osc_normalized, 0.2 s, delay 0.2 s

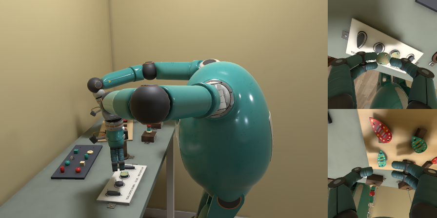R 459 -139 53, -38 -9 -92, 35 -94 -5, 37, tips 0 -28 129, 12 26 130, -12 26 131. L 317 287 79, -1 -5 -100, 37 -93 4, 24, tips 0 24 130, 12 -18 130, -12 -17 131. Base. Camera -1 1184 577, 16 -94 -30, -99 -17 -1

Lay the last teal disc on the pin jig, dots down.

[-0.005, -0.003, 0.001, -0.003, 0.004, 0.007, 0.42, 0.000, 0.000, 0.000, 0.000, 0.000, 0.000, 0.000, 0.000, 0.000, -0.003, 0.004, -0.056, 0.000, 0.000, 0.000, 0.86, 0.000, 0.000, 0.000, 0.000, 0.000, 0.000, 0.000, 0.000, 0.000, 0.000, 0.000, 0.000]
